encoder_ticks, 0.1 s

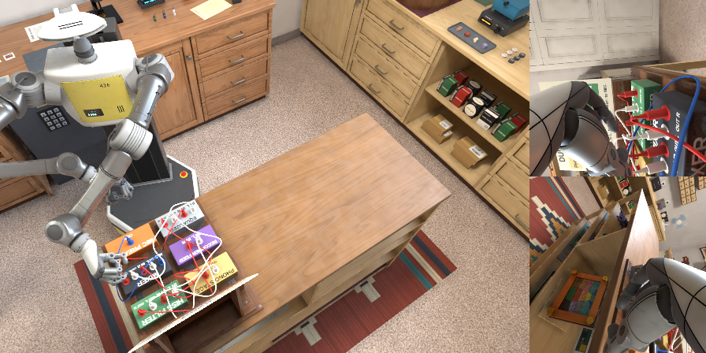R joints 84 52 -102 137 22 -38 27, 472 21 68, 51 10 -85, -18 98 1, 12, tips 16 31 122, 18 71 124, 7 47 80, -11 43 71. L joints 103 11 -118 70 63 -90 66, 762 53 125, 5 83 -55, -100 2 -7, 13, tips 16 -30 122, 18 -71 124, 6 -47 82, -11 -44 72. Torso joints 678. Base. Camera 1257 380 1288, -54 13 -83, 21 98 2
3008,2638,892,3610,2304,1617,2350,12,16,31,122,18,71,124,7,47,80,-11,43,71,3225,2176,710,2839,2762,1026,2796,13,16,-30,122,18,-71,124,6,-47,82,-11,-44,72,678,0,0,2048

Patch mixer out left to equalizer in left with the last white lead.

3006,2636,892,3609,2302,1617,2350,12,16,31,122,18,71,123,7,47,80,-11,43,72,3280,2212,742,2892,2792,1000,2767,12,17,-30,122,18,-70,124,6,-47,81,-11,-44,72,679,0,0,2048
